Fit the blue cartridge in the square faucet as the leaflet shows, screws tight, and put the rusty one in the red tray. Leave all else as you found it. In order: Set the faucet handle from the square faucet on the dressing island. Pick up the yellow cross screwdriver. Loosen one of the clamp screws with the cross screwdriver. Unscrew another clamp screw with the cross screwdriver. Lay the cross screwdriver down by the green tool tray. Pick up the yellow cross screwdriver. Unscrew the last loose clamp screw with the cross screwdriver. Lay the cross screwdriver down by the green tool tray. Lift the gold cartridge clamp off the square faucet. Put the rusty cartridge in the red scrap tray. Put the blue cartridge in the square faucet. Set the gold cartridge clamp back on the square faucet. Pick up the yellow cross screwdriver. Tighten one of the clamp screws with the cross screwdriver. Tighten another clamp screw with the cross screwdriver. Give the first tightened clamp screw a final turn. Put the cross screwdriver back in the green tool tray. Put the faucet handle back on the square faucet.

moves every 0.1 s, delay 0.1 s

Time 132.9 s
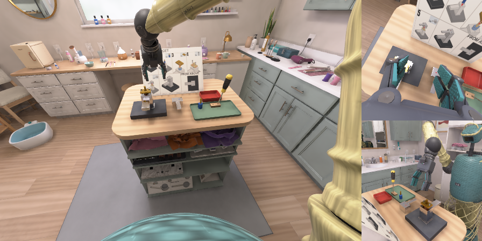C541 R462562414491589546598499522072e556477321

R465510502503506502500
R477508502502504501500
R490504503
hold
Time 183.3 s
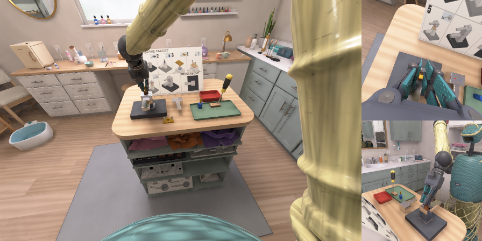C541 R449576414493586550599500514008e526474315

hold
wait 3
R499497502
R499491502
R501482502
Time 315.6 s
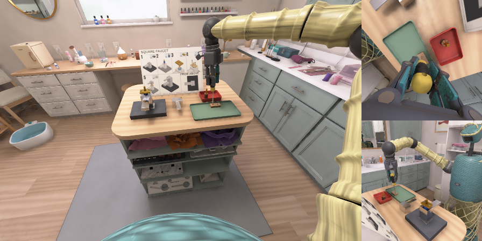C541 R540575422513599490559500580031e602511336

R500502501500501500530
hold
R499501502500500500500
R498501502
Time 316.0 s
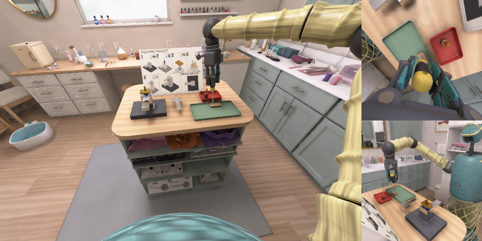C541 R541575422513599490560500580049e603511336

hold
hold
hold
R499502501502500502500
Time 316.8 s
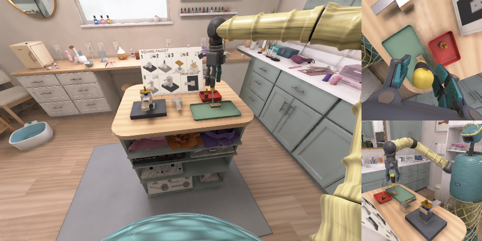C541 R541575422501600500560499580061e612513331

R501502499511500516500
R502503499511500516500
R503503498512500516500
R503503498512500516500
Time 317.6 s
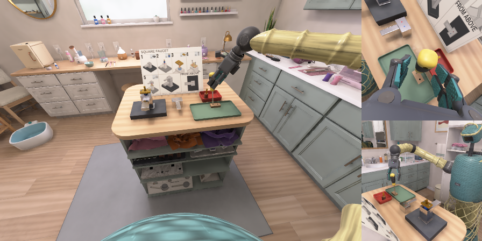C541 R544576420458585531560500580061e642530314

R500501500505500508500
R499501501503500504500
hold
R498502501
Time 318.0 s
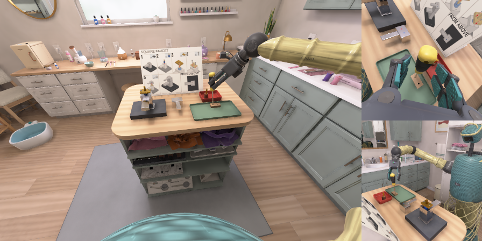C541 R545576420452580536560500580061e646533310

hold
hold
hold
hold
hold
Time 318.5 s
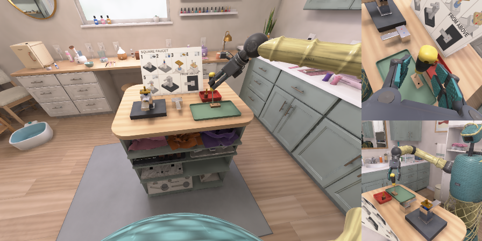C541 R544576420452580536560500580061e646533311

hold
hold
hold
R498502501
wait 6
R499502501499500501500
R499503500499500501460
R499503501499500500460
R499502501499500500460
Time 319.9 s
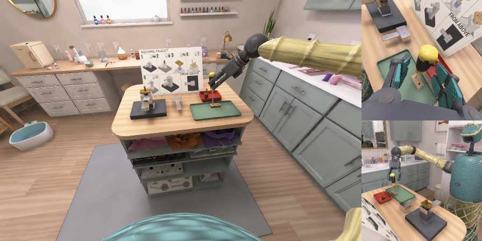C541 R544577419452580535560501580055e646534311

R498501501500500500460
R499501501500500500490
R499501501500500500490
R498501502500500500490
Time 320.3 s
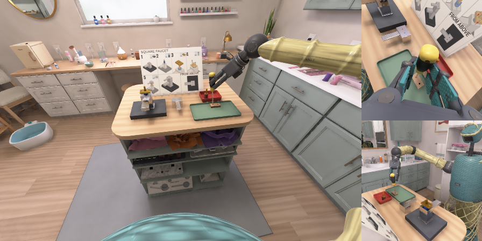C541 R545576419451580535560501580031e646534310

hold
hold
R499501501
hold
hold
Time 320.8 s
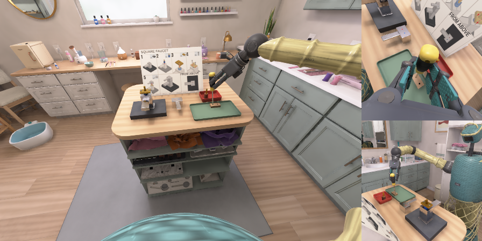C541 R545576419451580535560501580031e646534310

hold
R504501496504500505500
R509499492508500509500
R509494493506500508500
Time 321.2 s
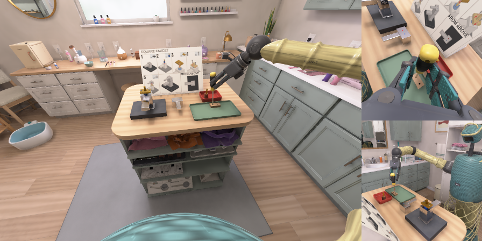C541 R547576418447575540560500580031e651538306

R502490498
R497490501499499498500
R496490500499499496500
R497490498498497493500
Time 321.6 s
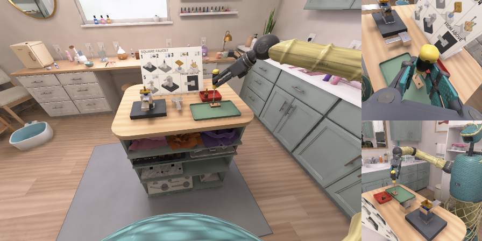C541 R547571416446574540559500581031e652537304

R497493497497495489500
R495499496496494485500
R493504495496493483500
R492505494495492482500
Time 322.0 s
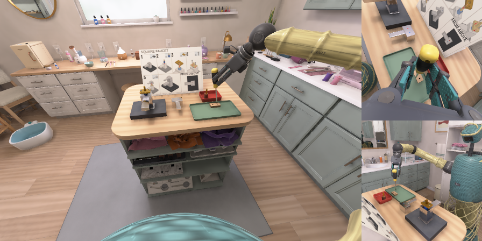C541 R546570414458585532551493586031e645530309

R492506494495492482500
R493507494495492482500
R494507494495492482500
R494507495495493482500
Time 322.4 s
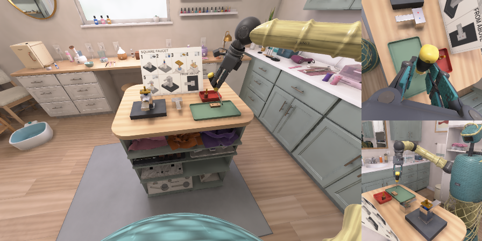C541 R544572411476594523540488591031e638523314

R493508495495493482500
R493509494495492482500
R493510494495492482500
R494512494496492482500
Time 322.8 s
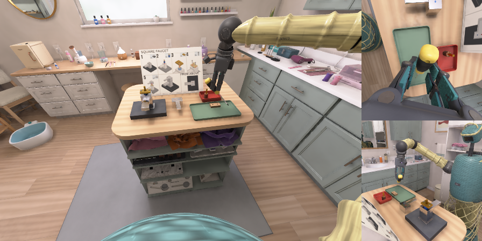C541 R542575408499599515526486596031e627515320

R494515494496492482500
R493519493495492482500
R492521493495492482500
R492523493495493482500
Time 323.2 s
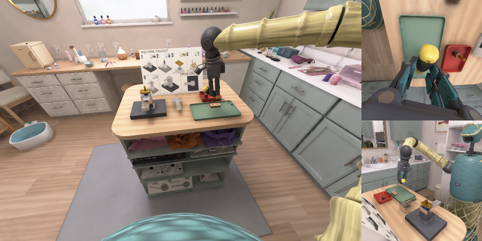C541 R539582404527596510508488599031e611508328

R493523493495493482500e490502508
R493523493495492483500
R493523493496492483500
R493526493496493484500
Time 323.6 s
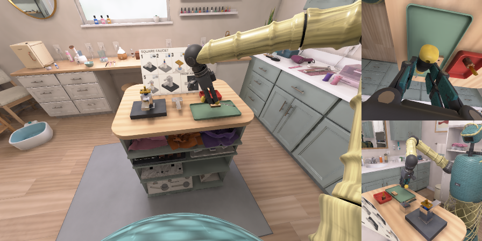C541 R537591401550586508495494600031e598506335

R493528494496494485500
R495528497497495489500
R497526499498497494500
R499518500
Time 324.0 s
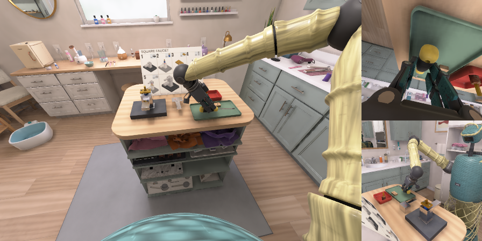C541 R535603399563577508487500599031e588508341

R499509501
R498503501500500500500
hold
R498501501
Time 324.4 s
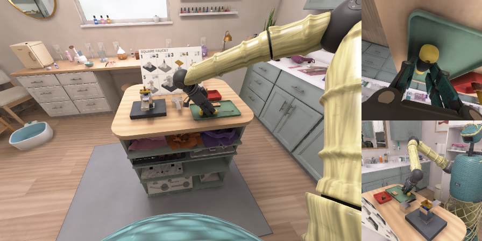C541 R535605398563577508487500599031e587508342

hold
hold
hold
R500501501
R500501501
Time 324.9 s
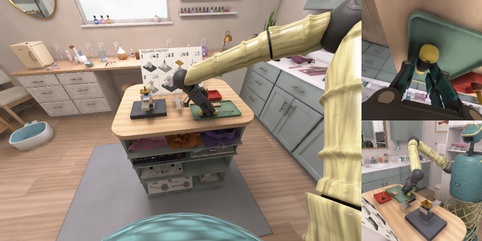C541 R535605398563577508487500599031e587508342

hold
hold
R499502502500500499516
hold
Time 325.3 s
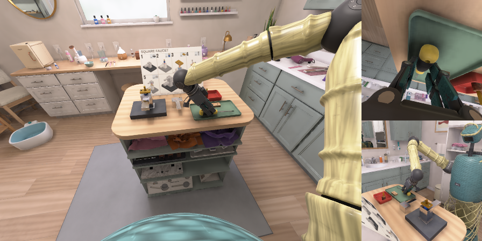C541 R535605398563577508487500599031e587508342

hold
hold
hold
hold
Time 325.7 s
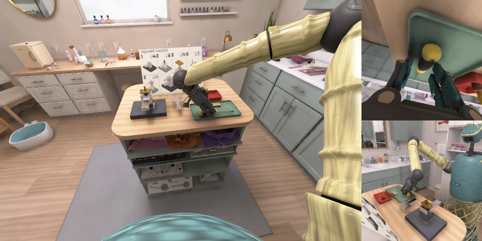C541 R535605399563577508487500599047e587508342

R497493501
R495484502501501501500
R491476503502504503500
R488473505504507506540
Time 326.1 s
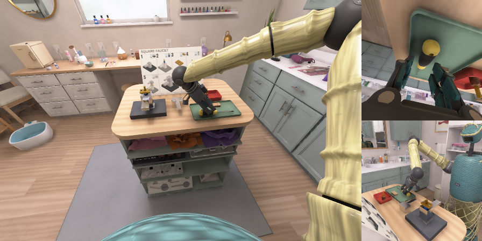C541 R533598399562578508489498599047e587505340

R486478508506511508500
R487484510507513510500e528503490
R487489510508514510500
R487491510508514511500
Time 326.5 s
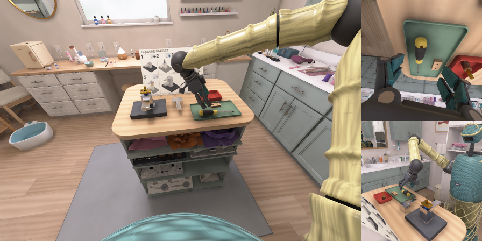C541 R528590402552585506508488599087e588504338

R486491510508514511500
R486491510508514511500
R485492510509513510500
R485494510508513510500
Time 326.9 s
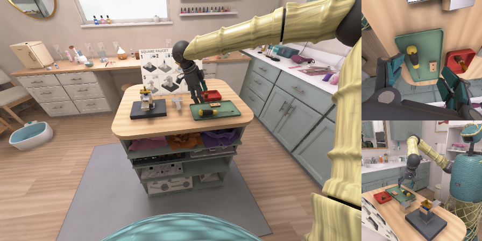C541 R522586405539592508531478592087e590504337

R485496510508514511500
R485498511508514511500
R485500511508513511500
R484502511509513511500
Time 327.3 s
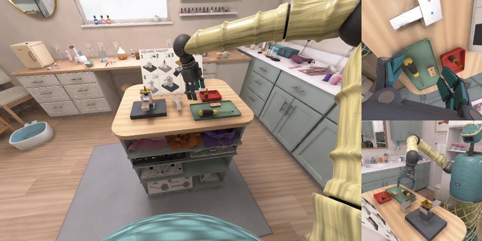C541 R517584409527595512551475583087e591504337

R484503511509514511500
R483505511508514511500
R483508512508514511500
R483510512508513511500
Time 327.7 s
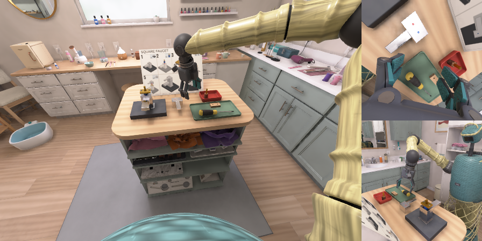C541 R509585414514597521573476564087e592505337

R482511512509513511500
R482511512509514511500
R482511511508514511500
R482512512508513511500
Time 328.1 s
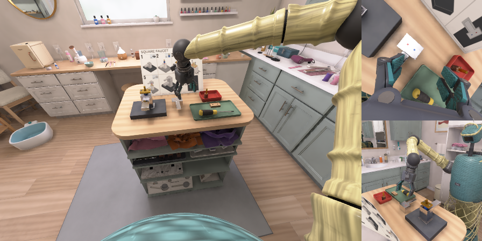C541 R502589418503595531588482545087e591506338

R482512512509513511500
R482512511509513511500
R482512511508513511500
R483511511507512510500
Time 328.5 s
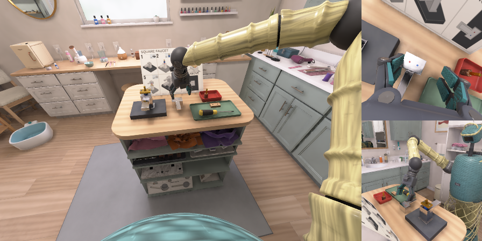C541 R494593423495590543597493524087e588506340

R487509509506510507500
R492506506504506505500
R495504503502503503500
hold
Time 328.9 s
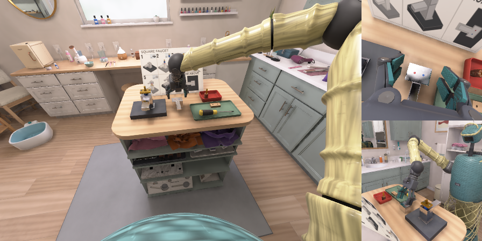C541 R491595425493587549599500514087e586506341

hold
hold
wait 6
R499506502
R499512503500500499500
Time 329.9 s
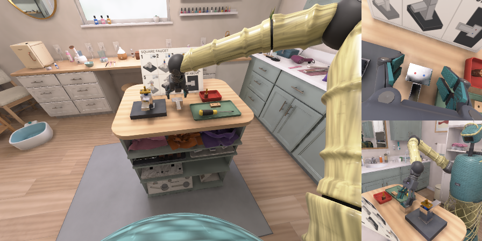C541 R490596425493587549599501514087e586506341

R499519503
R499523502
R500522501e523514500
R500518502
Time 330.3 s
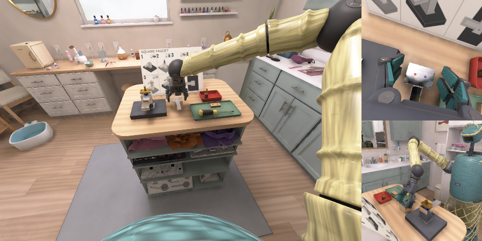C541 R490603426493587549599500514087e585510344

R499512502
R498508501
hold
hold
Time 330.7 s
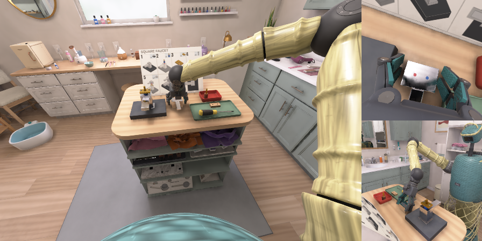C541 R490607426493587549599500514087e585511345

R499502502500499500460
R500502502500500500460
R500502501500500500460
R499502501500500500460
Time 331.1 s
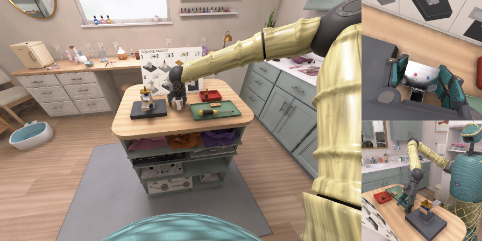C541 R490607426493587550599500514065e585511345

R499502501500500500490
R499502502500500500490
R499502502500500500490
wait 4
R499497501
R499489501
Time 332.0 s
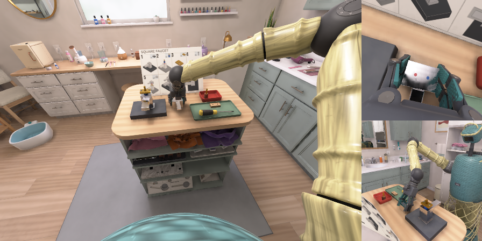C541 R491607426493586550599500514064e585511344

R498476498
R497464495
R496455491
R494451488
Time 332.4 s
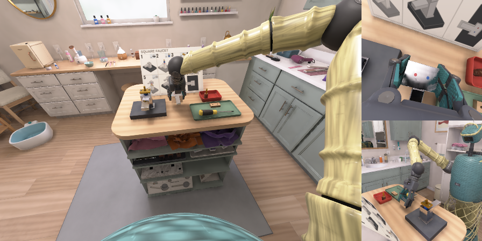C541 R490595424493586550599500514064e586507341

R490451485
R485454484
R476460481
R467469479
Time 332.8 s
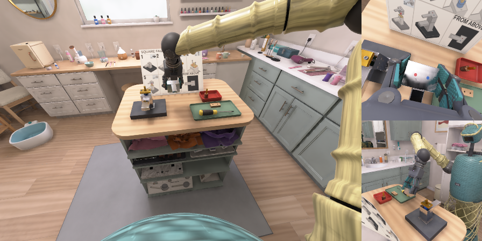C541 R484572415493586550599500514064e584495333

R459480478
R453490478
R451496479
R453499480
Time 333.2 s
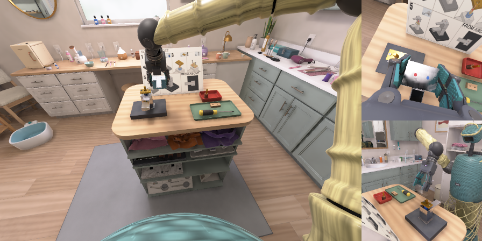C541 R465565405493586550599500514064e570489332

R463500485
R476501491
R488502496
R496502500
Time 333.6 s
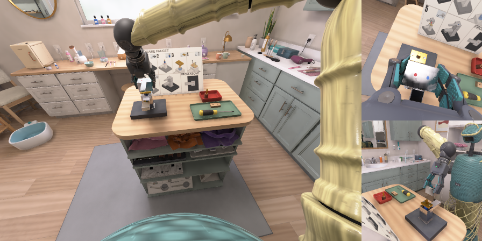C541 R454565399493586550599500514064e561487332

hold
hold
hold
hold
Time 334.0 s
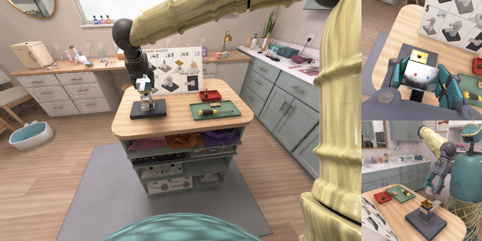C541 R454565399493586550599500514064e560487331

R498501501
R498501501
hold
R499501502
hold
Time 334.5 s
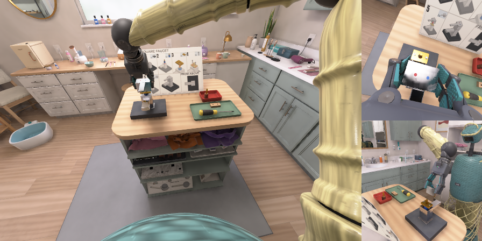C541 R453565399493586550599500514064e560487332

hold
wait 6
R496502510
R493502519
R491504528
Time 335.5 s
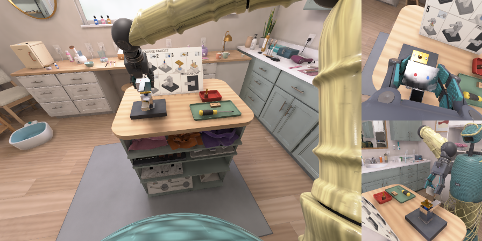C541 R453565401493586550599500514064e558489333

R490505533
R491510528
R494515518
R497516509
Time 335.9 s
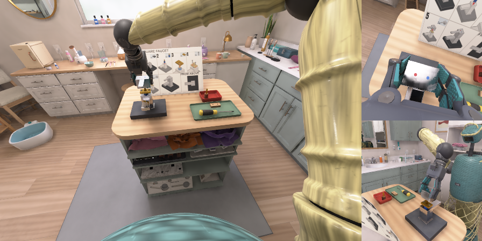C541 R449568412493587549599500514064e553494338

R498514503
R498510501
R498507501
hold
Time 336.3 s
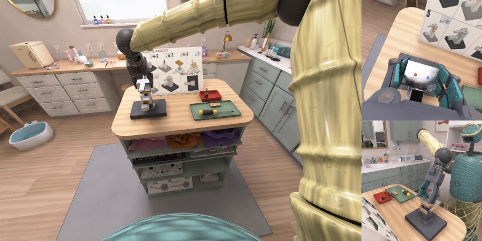C541 R449572414493586550599500514064e552495339

R498505502
hold
hold
R498506502
R498510502
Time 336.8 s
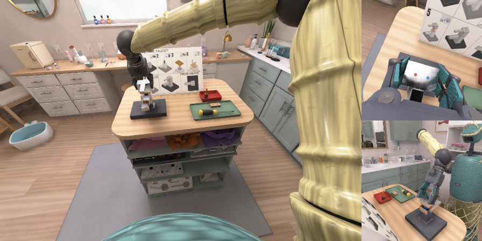C541 R449573414493586550599500514064e552495340

R498512502
R498510502
R498509502
R498508502
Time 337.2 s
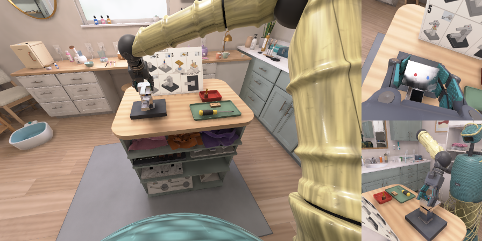C541 R449577414493586550599500514064e552496341

R498506502
hold
hold
R498506502499501500526
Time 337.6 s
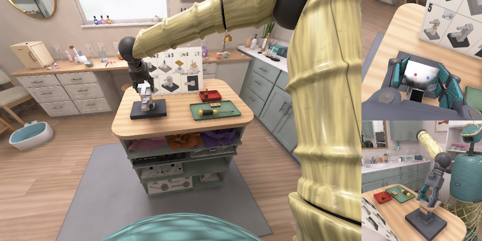C541 R449577414493586550599500514064e552496341

hold
R499504502500500500500
hold
hold
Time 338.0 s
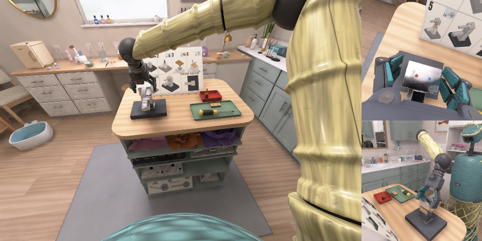C541 R449578414493586550599500514091e552496341

hold
hold
hold
R499492501
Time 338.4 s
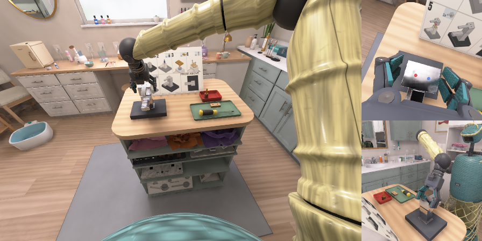C541 R449578414493586550599500514091e552496341

R500482500
R504470495
R509463487
R516462477
